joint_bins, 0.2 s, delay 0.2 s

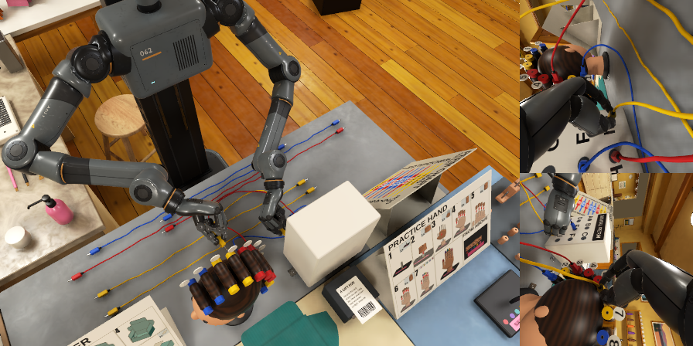R joints 34 67 -45 118 36 -28 -14, 646 -157 282, 74 -6 -67, 26 95 20, 0, tips 14 36 123, 24 57 125, 6 45 63, -14 42 56. L joints 28 34 -59 87 -7 -24 0, 643 53 63, 73 16 -66, -27 96 -7, 2, tips 18 -33 123, 24 -56 125, 6 -45 63, -14 -43 56. Torso joints 710. Camera 1031 -274 1196, -45 29 -84, 56 83 -1

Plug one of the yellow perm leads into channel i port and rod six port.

128 126 129 127 125 126 130 0 128 128 128 128 128 128 128 128 128 128 128 128 135 134 121 128 139 135 125 0 128 128 128 128 128 128 128 128 128 128 128 128 128
